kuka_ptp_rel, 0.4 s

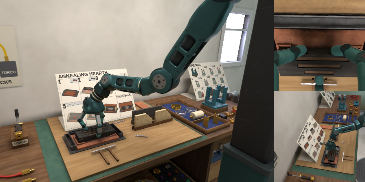R joints -27 23 62 28 -54 135, 493 256 862, 0 2 -100, -47 -88 -2, 64, tips 0 -37 151, 29 17 150, -44 26 153. Torso joints 813. Base. Camera -322 524 1320, 82 -49 -30, -51 -86 3

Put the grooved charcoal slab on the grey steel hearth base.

PTP_REL {A1 -0.23, A2 0.98, A3 -2.00, A4 -0.56, A5 0.17, A6 0.25}
GRIP(49.9)
